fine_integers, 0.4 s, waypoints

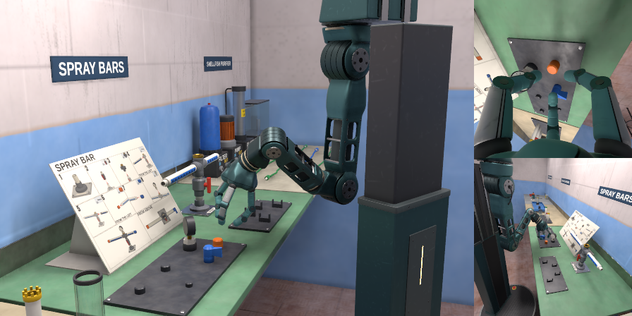R 210 308 93, 16 30 -94, -99 -2 -17, 44, tips 0 -30 153, 26 15 152, -26 15 153. Base. Camera -782 1040 504, 77 -60 -20, -62 -79 -1
21015,30777,9348,-20312,19338,1404,4357,0,-3030,15267,2599,1501,15240,-2593,1497,15256,0,0,0

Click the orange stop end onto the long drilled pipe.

22041,32729,3333,-20323,19347,1402,4308,0,-2930,15268,2642,1495,15249,-2493,1497,15256,0,0,-5
